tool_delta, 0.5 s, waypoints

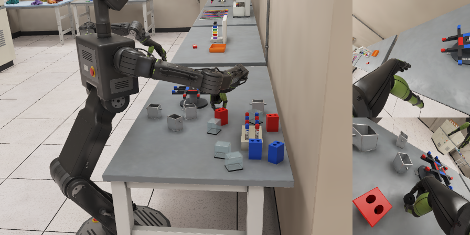R 171 720 1824, -1 100 0, -81 -1 58, 16, tips 15 24 124, 15 66 125, 6 44 70, -10 40 62, -21 39 56. L -140 559 2185, 0 100 0, -84 0 -54, 96, tips 15 12 123, 21 -106 124, 4 -106 125, -13 -107 122, -28 -104 102. Base. Camera 1606, -2 38 92, 100 5 0

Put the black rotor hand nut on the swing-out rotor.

R476561408500500502485t502521494i503481494m500500495r500500496l500501496 L500501499500500500500 B500500500
